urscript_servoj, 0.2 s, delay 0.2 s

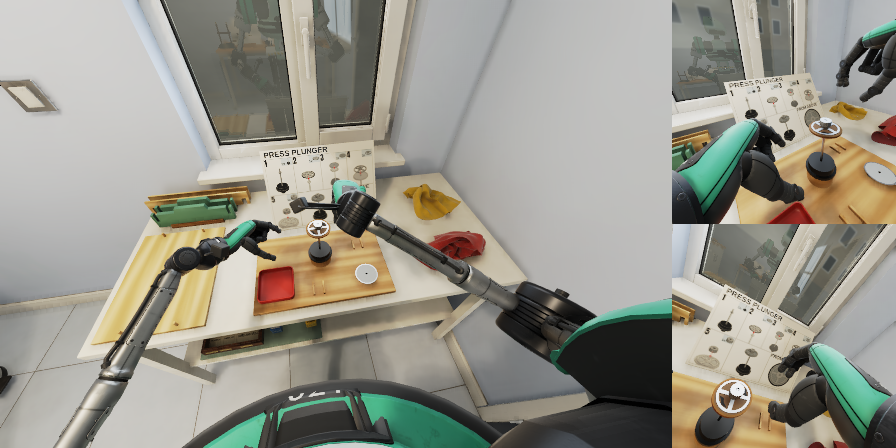R joints 30 30 -48 117 -5 -80 67, 509 -80 1024, 34 7 -94, 93 -19 33, 44, tips 15 17 124, 24 77 126, 6 77 125, -10 40 66, -21 39 60. L joints 5 25 -13 98 68 -42 -8, 493 101 935, 9 -66 -75, -93 21 -30, 44, tips 15 -5 126, 16 -85 127, 6 -44 73, -10 -40 65, -21 -39 58. Torso joints 379. Base. Head -9 47. Camera 87 -12 1437, 66 -10 -74, -15 -99 0
servoj([0.5151, 0.5175, -0.8379, 2.0359, -0.0932, -1.3906, 1.1621]) # right
rq_move(137) # right
set_thumb([0.015, 0.017, 0.124]) # right
set_index([0.024, 0.077, 0.126]) # right
set_middle([0.006, 0.077, 0.125]) # right
set_ring([-0.010, 0.040, 0.066]) # right
set_little([-0.021, 0.039, 0.060]) # right
servoj([0.0897, 0.4309, -0.2352, 1.7019, 1.1939, -0.7378, -0.1435]) # left
rq_move(137) # left
set_thumb([0.015, -0.005, 0.126]) # left
set_index([0.016, -0.085, 0.127]) # left
set_middle([0.006, -0.044, 0.073]) # left
set_ring([-0.010, -0.040, 0.065]) # left
set_little([-0.021, -0.039, 0.058]) # left
set_torso([0.379])
set_base([0.000, 0.000, 0.0000])
set_head([-0.1514, 0.8148])

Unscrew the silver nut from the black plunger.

servoj([0.6285, 0.2712, -0.8534, 1.8019, -0.0957, -1.6692, 1.2228]) # right
rq_move(170) # right
set_thumb([0.015, 0.022, 0.124]) # right
set_index([0.023, 0.071, 0.125]) # right
set_middle([0.006, 0.072, 0.125]) # right
set_little([-0.021, 0.039, 0.059]) # right
servoj([0.3144, 0.2908, -0.3278, 1.3119, 1.2812, -0.8201, -0.1581]) # left
rq_move(101) # left
set_thumb([0.015, 0.003, 0.124]) # left
set_index([0.015, -0.096, 0.125]) # left
set_middle([0.006, -0.044, 0.074]) # left
set_ring([-0.010, -0.040, 0.066]) # left
set_little([-0.021, -0.039, 0.059]) # left
